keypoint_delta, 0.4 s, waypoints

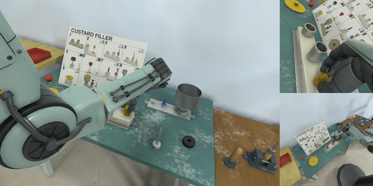R -2 452 521, 0 100 0, -51 0 86, 23, tips 19 34 149, 30 76 150, 8 77 149, -14 52 67. Camera 545, 7 58 81, 99 -11 0

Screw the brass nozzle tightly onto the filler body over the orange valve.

R500500500490500513511500488t502529490i498487496m499486494r500500500
